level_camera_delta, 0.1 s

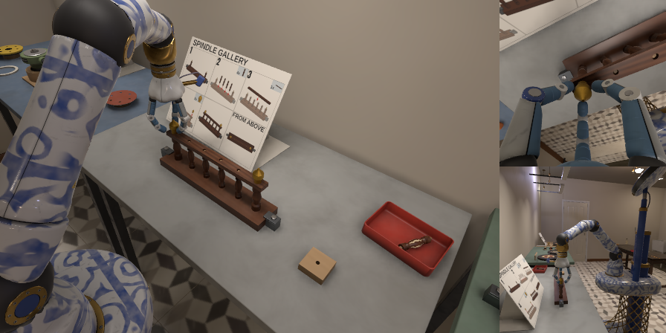R -197 477 741, 1 100 -1, -8 -1 -100, 33, tips 0 -24 146, 21 12 146, -21 12 146. Base. Camera 616, 2 64 77, 100 -3 0

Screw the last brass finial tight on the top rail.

R501500501501487500491t500505500i496498500m504498500 B500500500
